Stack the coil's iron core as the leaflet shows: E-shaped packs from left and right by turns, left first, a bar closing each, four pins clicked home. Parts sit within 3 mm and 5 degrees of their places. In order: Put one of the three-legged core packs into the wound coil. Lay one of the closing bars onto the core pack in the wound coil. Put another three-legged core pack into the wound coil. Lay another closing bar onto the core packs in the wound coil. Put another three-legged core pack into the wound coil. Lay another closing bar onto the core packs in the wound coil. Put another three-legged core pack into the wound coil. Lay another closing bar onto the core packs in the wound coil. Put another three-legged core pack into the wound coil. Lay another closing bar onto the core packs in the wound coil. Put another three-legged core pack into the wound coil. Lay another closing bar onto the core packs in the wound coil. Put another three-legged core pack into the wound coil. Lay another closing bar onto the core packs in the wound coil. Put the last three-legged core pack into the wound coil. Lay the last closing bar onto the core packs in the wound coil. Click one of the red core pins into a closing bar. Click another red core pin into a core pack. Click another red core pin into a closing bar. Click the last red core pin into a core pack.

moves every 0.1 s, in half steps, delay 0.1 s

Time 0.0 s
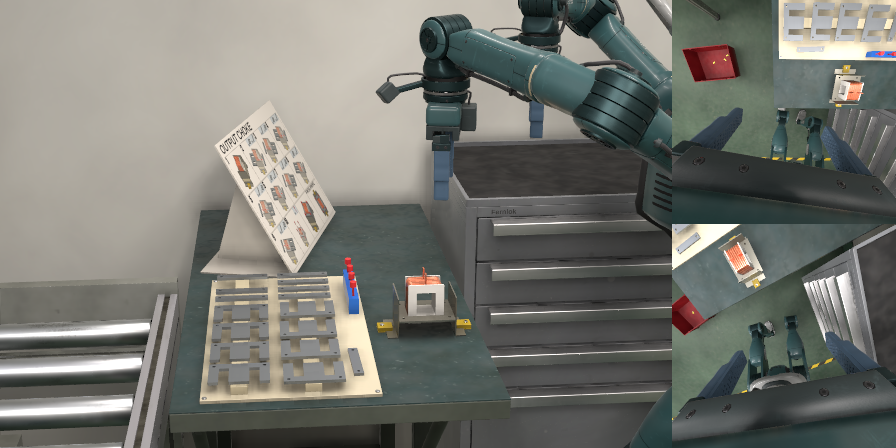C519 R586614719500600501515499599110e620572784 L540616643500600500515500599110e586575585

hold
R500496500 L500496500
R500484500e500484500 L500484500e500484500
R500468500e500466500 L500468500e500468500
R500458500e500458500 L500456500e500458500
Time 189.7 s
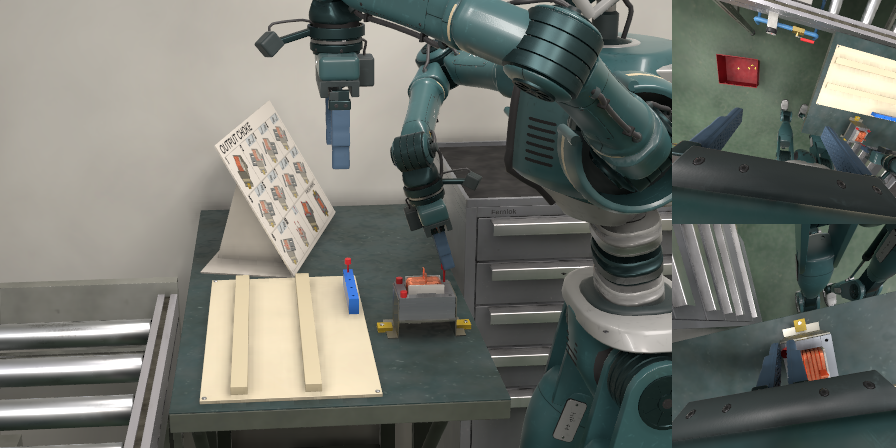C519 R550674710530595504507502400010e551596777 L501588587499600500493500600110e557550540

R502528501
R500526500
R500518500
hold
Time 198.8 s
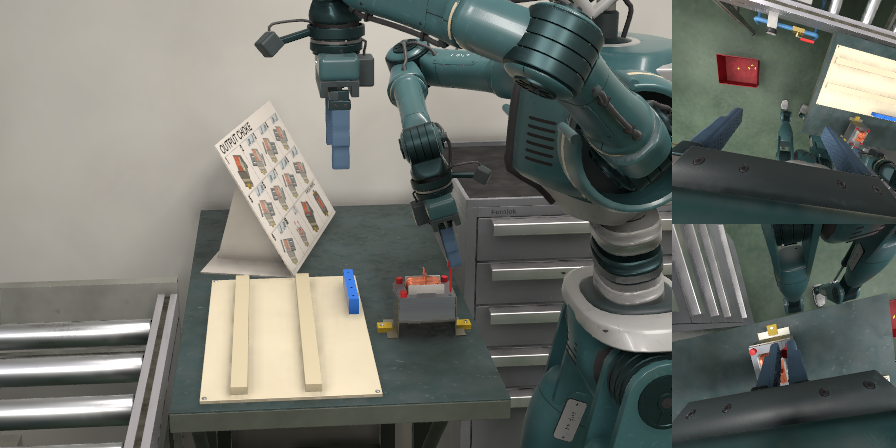C519 R551666694528596502507500400010e536594766 L501588587499600500493500600110e557549540

R499504502
R500506500
R500510500
R500514500
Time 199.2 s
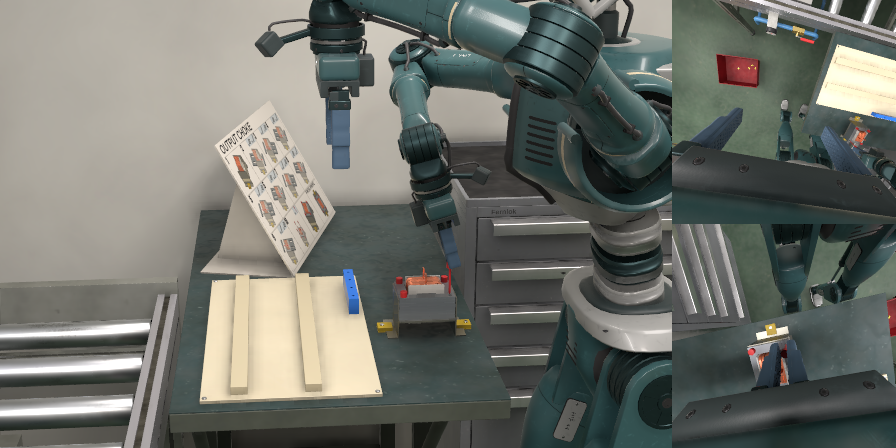C519 R550667694527596500507498400010e537595767 L501588587499600500493500600110e557549540

R502518501
R502522501
R500524500
R500524500
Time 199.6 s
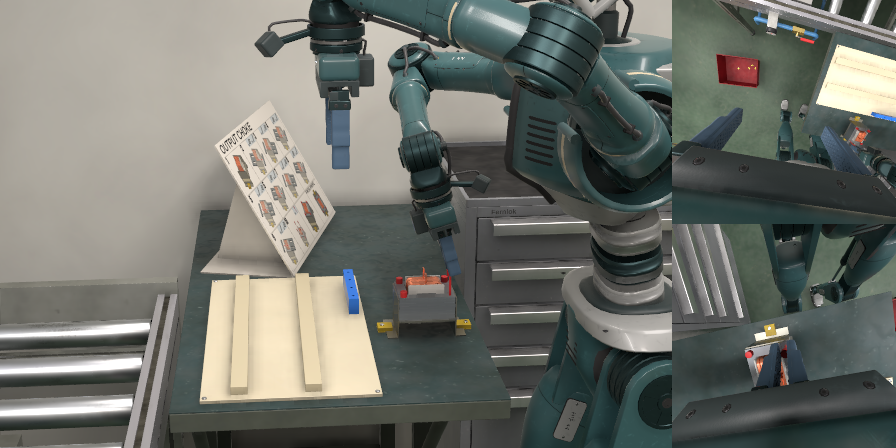C519 R551671694528596500507498400010e537597767 L501588587499600500493500600110e557549540

R500524500
R500526500
R500526500
R500524500
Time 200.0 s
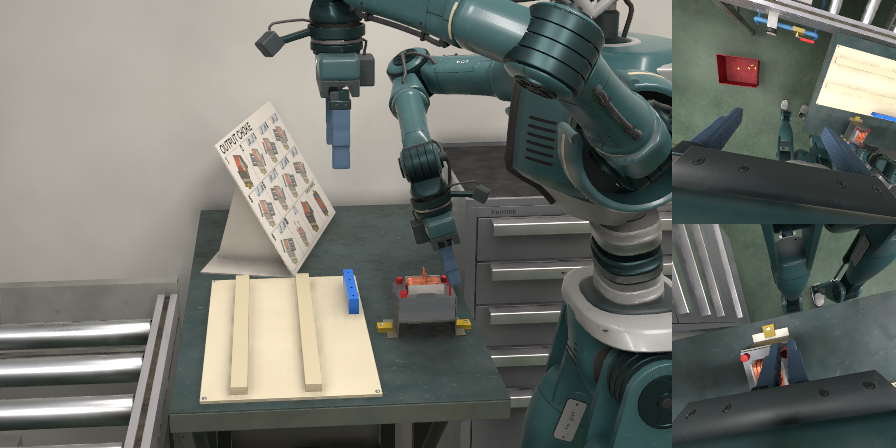C519 R551675694527596500507498400010e537599766 L501588587499600500493500600110e557549540

R500518500e495502496
hold
hold
hold
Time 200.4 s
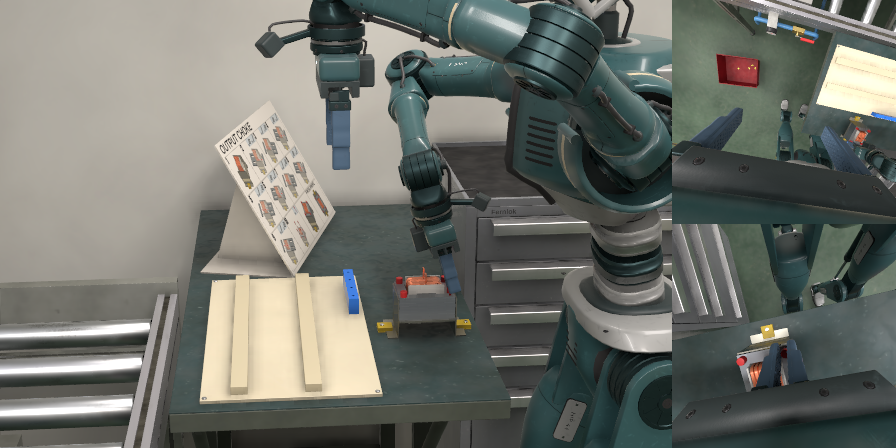C519 R551677694527596500507498400010e536599765 L501588587499600500493500600110e557550540

R500512500
R500518500
R500516500
hold
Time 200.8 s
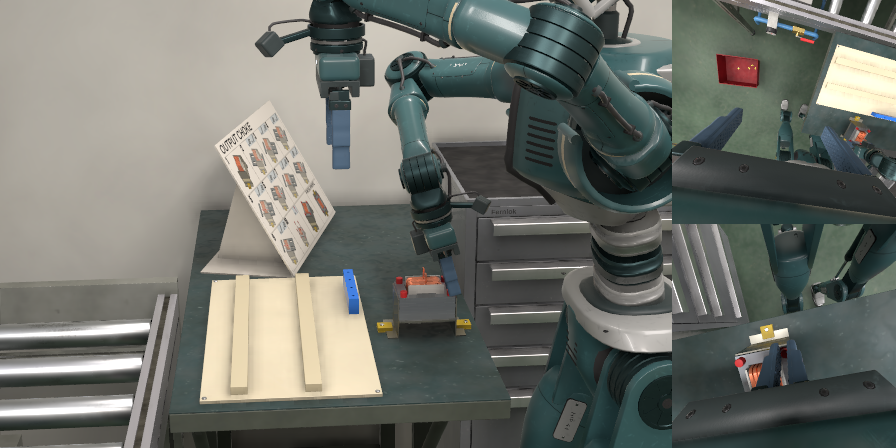C519 R551679694527596500507498400010e536600765 L501588587499600500493500600110e557549540

hold
R500506500
R500504500
R500500500
hold
R500498500
R500498500500500500516
hold
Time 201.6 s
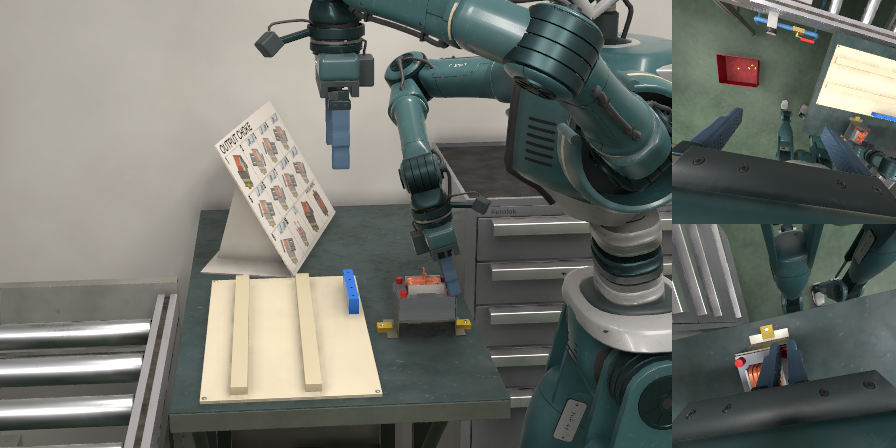C519 R551679694527596500507498400012e536600765 L501588587500600500493500600110e557550540

hold
hold
hold
R500492500
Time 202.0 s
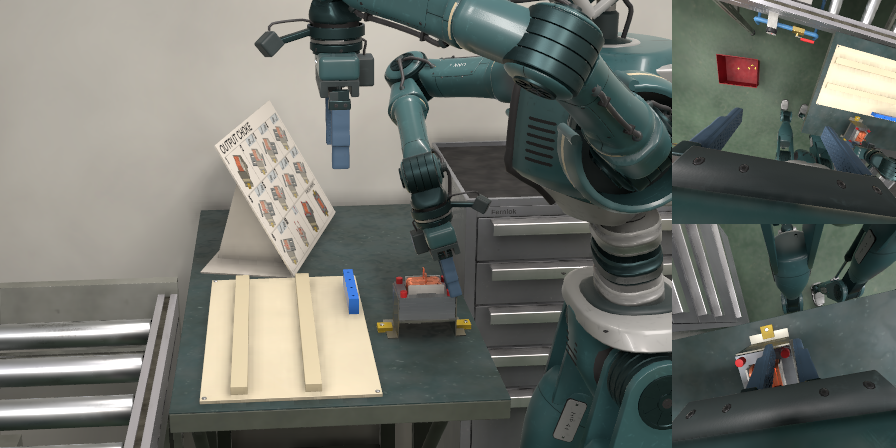C519 R551678694527596500507498400026e536600765 L501588587499600500493500600110e557549540

R500482500
R497470500
R492460504500500500540
R473454512500500500540
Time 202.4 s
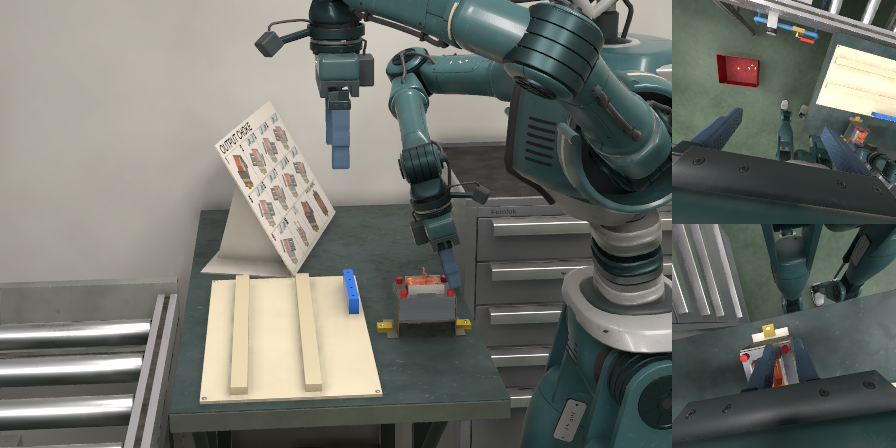C519 R550672695527596500507498400031e537597767 L501588587499600500493500600110e557549540

R453450517500500500539
R443446521
R440446521
R449452518
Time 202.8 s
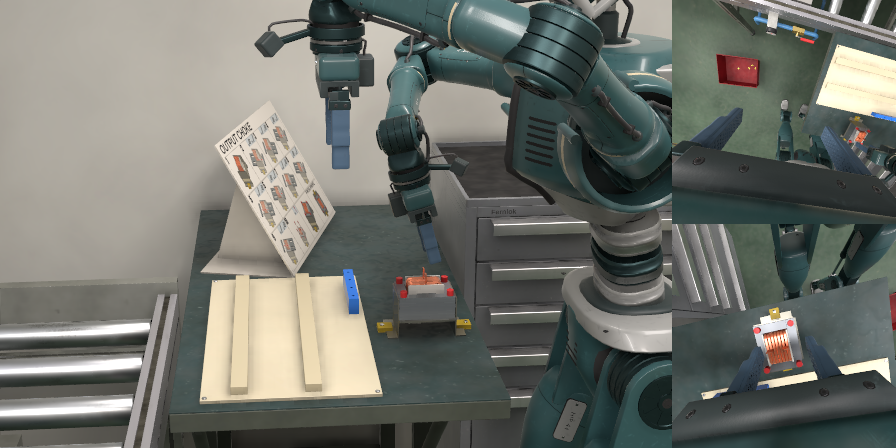C519 R538660699527596500507498400067e541590770 L501588587499600500493500600110e557549540

R463458514e508476506
R478468508e503480503
R489478504
R496490502
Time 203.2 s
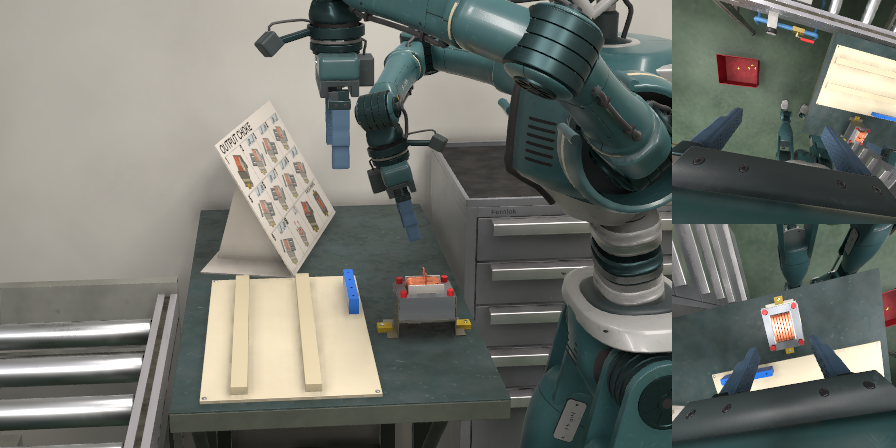C519 R532653701527596500507498400070e542586771 L501588587499600500493500600110e557549540

hold
hold
hold
hold
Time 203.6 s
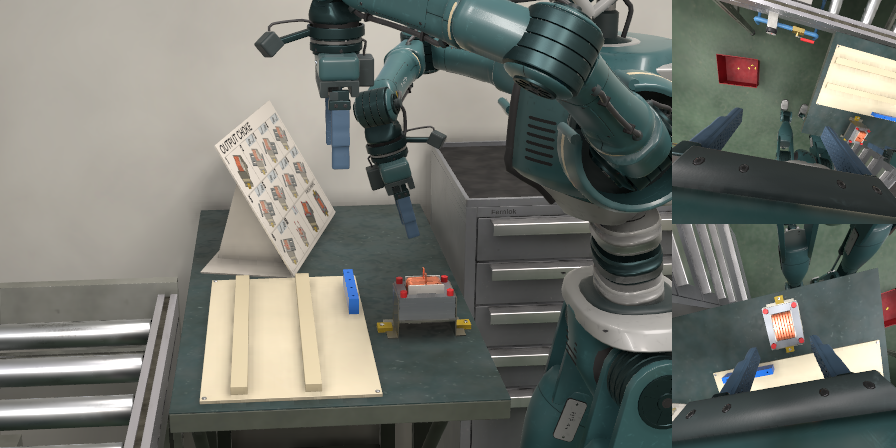C519 R532653701527596500507498400070e542586771 L501588587499600500493500600110e557549540

hold
hold
hold
hold
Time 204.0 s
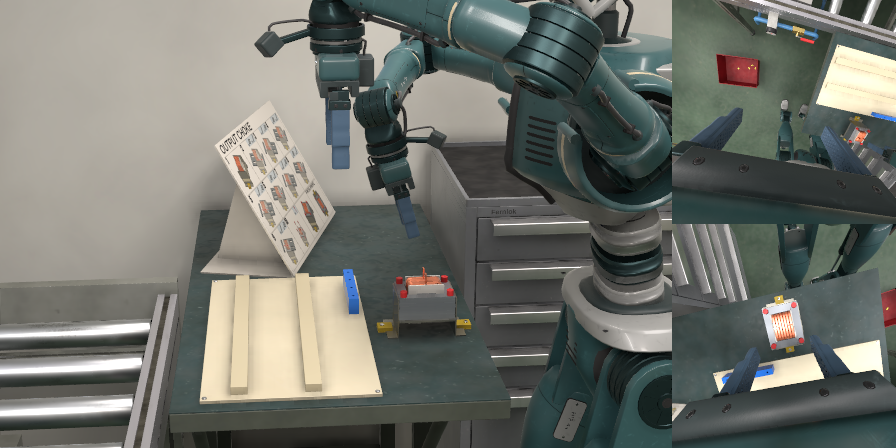C519 R532653701527596500507498400070e542586771 L501588587499600500493500600110e557549540

done
